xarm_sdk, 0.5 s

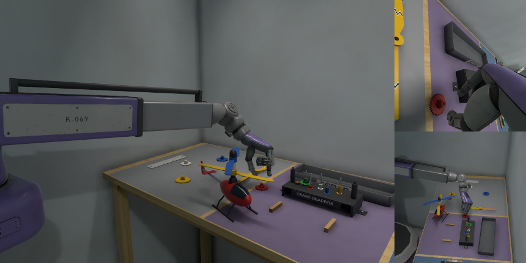R 751 -295 55, -30 -22 -93, 58 -82 0, 14, tips 15 24 122, 15 71 123, 6 36 87, -8 31 78, -18 32 70. Base. Camera -100 -628 399, 80 56 -22, 57 -82 -3
arm.set_servo_cartesian([751.0, -294.6, 55.1, 179.7, 22.0, 35.3])
arm.set_gripper_position(130)
arm.move_thumb(15.2, 24.3, 122.1)
arm.move_index(14.9, 71.0, 123.1)
arm.move_middle(6.2, 36.1, 86.5)
arm.move_ring(-8.5, 31.3, 77.9)
arm.move_little(-18.3, 32.2, 69.8)
base.move(0.0, 0.0, 0.0)

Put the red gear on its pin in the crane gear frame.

arm.set_servo_cartesian([750.6, -292.1, 34.7, 179.9, 22.0, 34.3])
arm.set_gripper_position(119)
arm.move_thumb(15.2, 26.7, 122.2)
arm.move_index(15.4, 67.7, 122.7)
arm.move_middle(6.1, 36.1, 86.6)
arm.move_ring(-8.5, 30.8, 77.2)
arm.move_little(-17.8, 31.6, 69.6)
base.move(0.2, 0.1, 0.0)
